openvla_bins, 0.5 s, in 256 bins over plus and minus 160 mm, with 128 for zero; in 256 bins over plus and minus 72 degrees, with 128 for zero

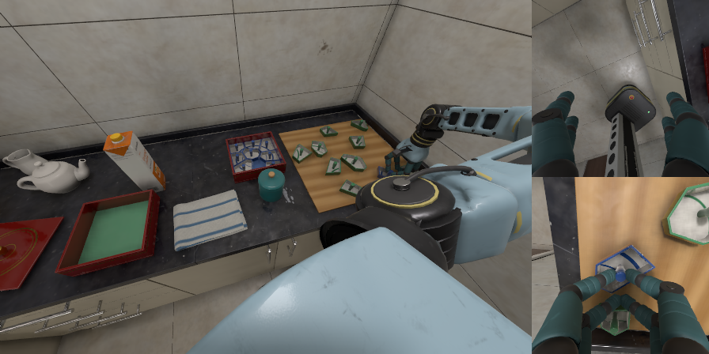R 482 -26 659, 0 62 78, -36 -73 58, 8, tips 18 -12 130, 19 13 130, -19 6 128, -19 -6 128. L -464 345 185, 0 62 78, 14 -78 61, 112, tips 19 66 131, 19 -66 131, -19 -66 131, -19 66 131. Base. Head -40 52. Camera 1300, 0 -62 -78

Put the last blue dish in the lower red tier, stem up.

57 89 95 128 110 106 0 128 126 128 128 131 130 128 131 129 128 124 130 128 128 128 128 128 128 255 128 128 128 128 128 128 128 128 128 128 128 128 128 128 128 128 128
